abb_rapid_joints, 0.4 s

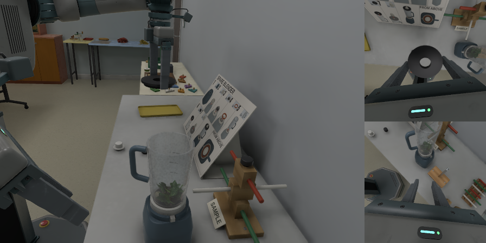R joints 103 80 -113 124 -85 52 -16, 512 -347 273, 28 41 -87, 83 -56 0, 44. L joints 100 37 -93 116 -81 89 109, 526 151 344, -1 0 -100, 51 -86 -1, 111. Torso joints 787. Base. Camera 709 -596 550, -12 90 -42, 99 15 6
T_ROB_R: MoveAbsJ [103.4,80.3,-112.5,123.8,-85.5,51.9,-15.9], vmax, fine, tool0;
T_ROB_R: g_MoveTo 44.3;
T_ROB_L: MoveAbsJ [100.3,37.5,-93.3,116.3,-81.2,89.3,108.8], vmax, fine, tool0;
T_ROB_L: g_MoveTo 110.8;
Set_torso [787.1];
Set_base [0.0,0.0,0.0];

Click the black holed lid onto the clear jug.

T_ROB_R: MoveAbsJ [103.4,80.4,-112.5,123.9,-85.5,51.9,-16.0], vmax, fine, tool0;
T_ROB_L: MoveAbsJ [99.1,17.8,-92.4,100.4,-81.6,88.6,112.7], vmax, fine, tool0;
T_ROB_L: g_MoveTo 98.8;
Set_base [-0.1,0.0,0.0];
